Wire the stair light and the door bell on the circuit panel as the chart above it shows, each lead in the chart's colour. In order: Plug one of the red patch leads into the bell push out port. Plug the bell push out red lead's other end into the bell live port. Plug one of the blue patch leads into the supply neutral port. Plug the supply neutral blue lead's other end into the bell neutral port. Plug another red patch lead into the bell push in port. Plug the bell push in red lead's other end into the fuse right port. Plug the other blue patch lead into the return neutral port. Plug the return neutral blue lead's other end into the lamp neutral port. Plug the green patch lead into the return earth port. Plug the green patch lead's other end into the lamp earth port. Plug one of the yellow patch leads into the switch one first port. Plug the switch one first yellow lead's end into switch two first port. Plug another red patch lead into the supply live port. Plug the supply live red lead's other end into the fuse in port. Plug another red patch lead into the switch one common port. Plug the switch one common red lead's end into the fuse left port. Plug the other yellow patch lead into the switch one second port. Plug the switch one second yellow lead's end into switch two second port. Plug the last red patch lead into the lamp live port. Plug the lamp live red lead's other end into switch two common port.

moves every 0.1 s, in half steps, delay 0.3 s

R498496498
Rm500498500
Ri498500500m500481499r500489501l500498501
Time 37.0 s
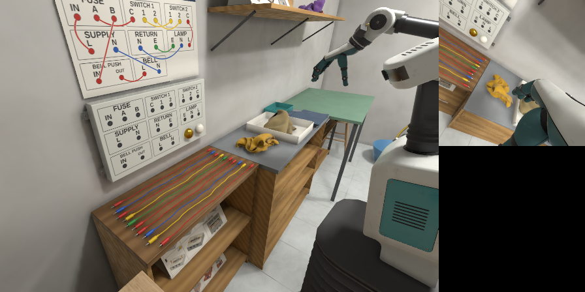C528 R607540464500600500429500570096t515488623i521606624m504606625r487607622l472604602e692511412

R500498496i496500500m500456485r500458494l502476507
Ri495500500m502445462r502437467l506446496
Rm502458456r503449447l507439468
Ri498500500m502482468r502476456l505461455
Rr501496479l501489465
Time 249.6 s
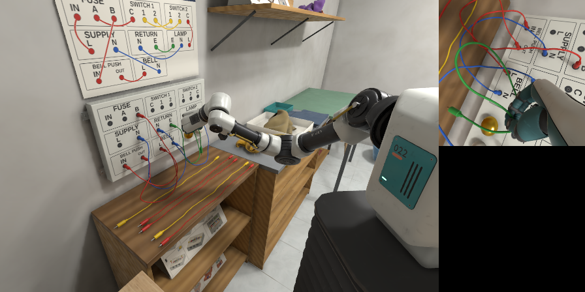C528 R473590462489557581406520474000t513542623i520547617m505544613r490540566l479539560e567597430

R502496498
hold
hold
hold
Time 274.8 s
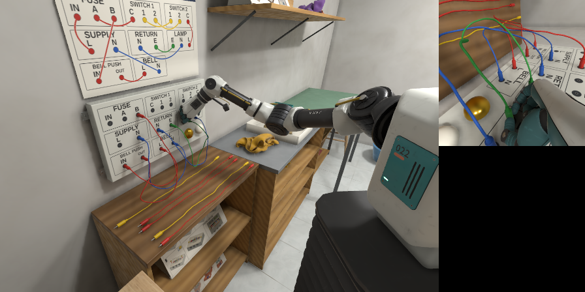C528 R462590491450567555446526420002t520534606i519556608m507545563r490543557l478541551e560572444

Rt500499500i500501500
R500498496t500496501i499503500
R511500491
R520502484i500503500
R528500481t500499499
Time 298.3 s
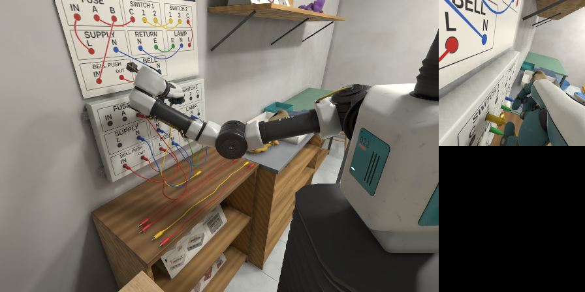C528 R452561460477585548556471578011t517529606i518565608m507543571r490540562l478539556e513571400

R557526481505454460500l500500502
R557532481504454462500
R557536479504454462500
R557540481502454462500
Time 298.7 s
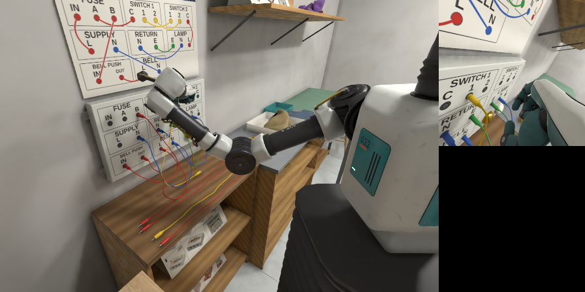C528 R465564454486589544517459590010t518530606i518565608m507543574r490540566l478539558e522589400

R555544480502456462500
R554546482502456462500
R554548482502456462500
R554550482503456460500
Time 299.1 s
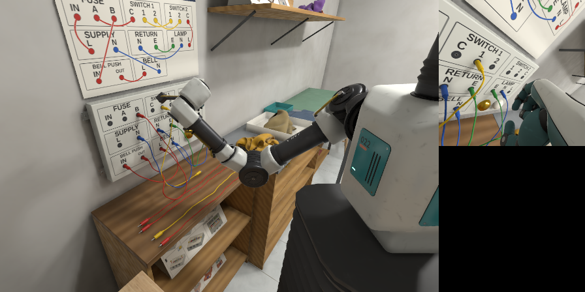C528 R476571451495590543481457588010t518530606i518565608m507543574r490541566l478539559e531598401

R554554482503456460500
R554560482503458460500
R556568485501460460500
R554576486497460457500
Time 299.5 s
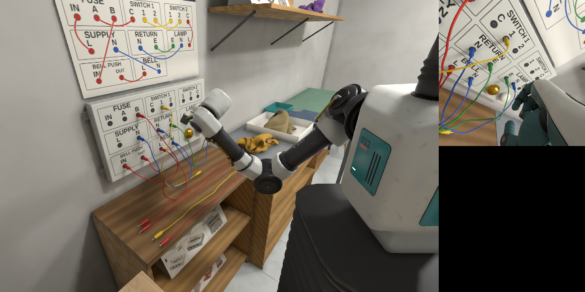C528 R487582447506589545444466576010t518530606i518565608m507543574r490541566l478539559e543608404

R552590488497464455500
R547606492497468455500
R535620496498478464500
R518626502501486474500
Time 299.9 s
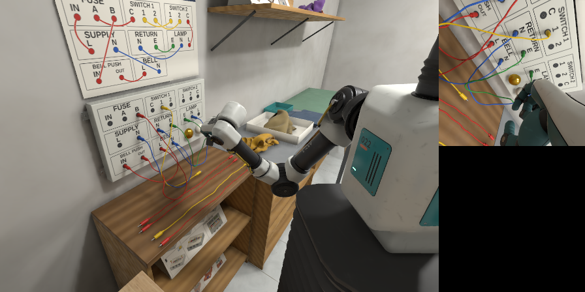C528 R498597445518586548418486555010t518530606i518565608m507543574r490541566l478539559e559615408

R502622504506494485500
R493610505509498491500
R492586503508498497500
R494562501506498501500
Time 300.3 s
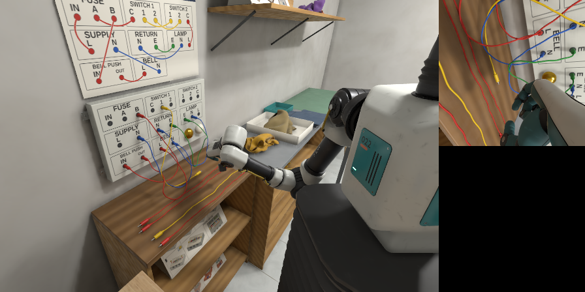C528 R504622445531580551410507543010t518530606i518565607m507543574r490541566l478539559e577620409

R498534500
R500512498
hold
hold
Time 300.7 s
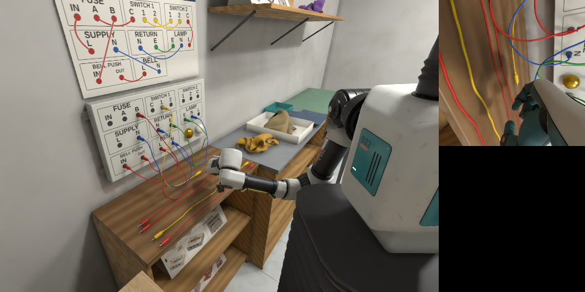C528 R503638446532577556410508542010t518530606i518565607m507543574r490541566l478539559e584622403

hold
R500496498
hold
R498494498
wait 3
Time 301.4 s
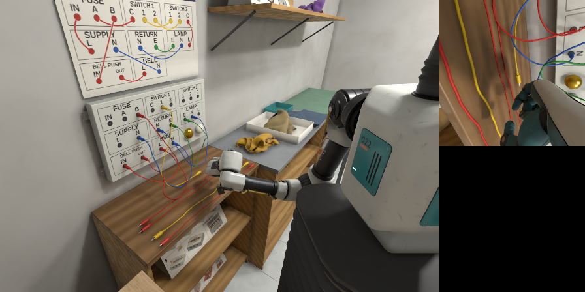C528 R503639446532577556410507542010t518530606i518565607m507543574r490541566l478539559e584622403

R487508509506500499500
R472520517510500499500
R459524525514500502500
R452522529516500502500
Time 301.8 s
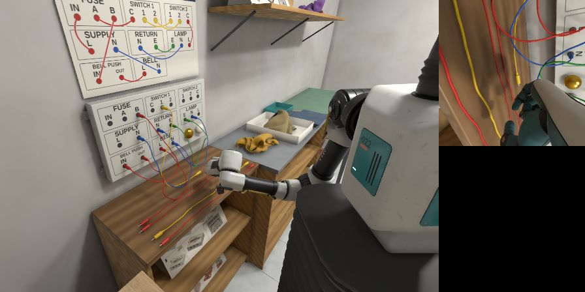C528 R502639446532577556410507542010t518530606i518565607m507543574r490541566l478539559e584622403

R448514532516500502500
R448506534514502504500
R447500536512502503500
R447500536510502503500
